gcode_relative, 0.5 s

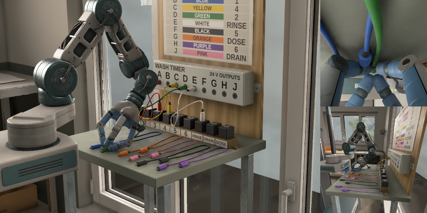R 296 -36 23, -75 -12 -65, -34 -77 54, 8, tips 0 -18 155, 18 0 155, 0 9 153, -10 0 153. Base. Camera -643 -1367 523, 64 73 -23, 75 -66 -2

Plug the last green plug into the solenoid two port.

G91 G1 X1.6 Y0.2 Z15.7 A0.5 B-1.5 C0.0 S0.0
M100 (thumb) 0.0 -2.2 0.9
M100 (index) 2.9 0.0 2.0
M100 (middle) 0.0 3.3 1.9
M100 (ring) -2.9 0.0 1.9
